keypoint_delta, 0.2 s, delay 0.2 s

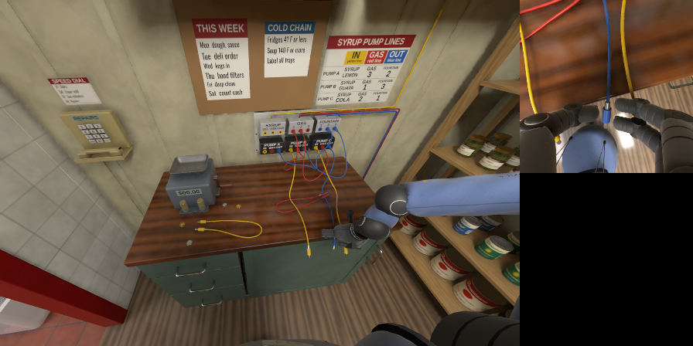R 317 700 375, -6 94 34, 97 13 -19, 21, tips 0 -22 158, 15 21 160, -15 21 160. Base. Camera 1603, 0 65 76, 100 1 0

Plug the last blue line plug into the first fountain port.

R502501497504500501495499503t500499500i500500500m500500500
